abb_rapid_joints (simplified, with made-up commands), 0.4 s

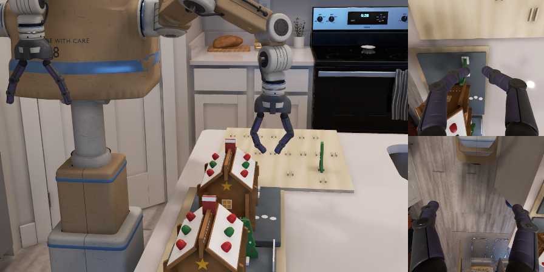R joints 126 -13 -105 79 -73 39 93, 347 8 290, 0 0 -100, 0 100 0, 126, tips 0 -74 146, 0 74 147. L joints 112 19 111 105 58 14 56, 232 573 138, -2 -3 -100, -1 100 -3, 20, tips 0 18 145, 0 -19 146. Torso joints 653. Base. Camera 1588 586 604, -94 -13 -30, -13 99 -2
T_ROB_R: MoveAbsJ [126.3,-12.9,-105.5,78.9,-73.2,39.0,92.7], v10, fine, tool0;
T_ROB_R: g_MoveTo 126.1;
T_ROB_R: Set_thumb [0.0,-74.4,146.1];
T_ROB_R: Set_index [0.0,73.6,146.7];
T_ROB_L: MoveAbsJ [112.0,19.4,110.7,105.3,58.5,14.4,56.3], v10, fine, tool0;
T_ROB_L: g_MoveTo 20.3;
T_ROB_L: Set_thumb [0.0,18.4,145.5];
T_ROB_L: Set_index [0.0,-18.5,146.4];
Set_torso [652.6];
Set_base [0.0,0.0,0.0];

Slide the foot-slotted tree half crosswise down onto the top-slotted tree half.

T_ROB_R: MoveAbsJ [126.2,-12.7,-105.5,79.1,-73.2,38.9,92.7], v10, fine, tool0;
T_ROB_L: MoveAbsJ [111.1,37.0,102.4,94.3,60.5,18.4,45.9], v400, fine, tool0;
T_ROB_L: g_MoveTo 20.6;
T_ROB_L: Set_thumb [0.0,19.2,145.5];
T_ROB_L: Set_index [0.0,-19.0,146.4];
Set_base [0.0,0.1,0.0];
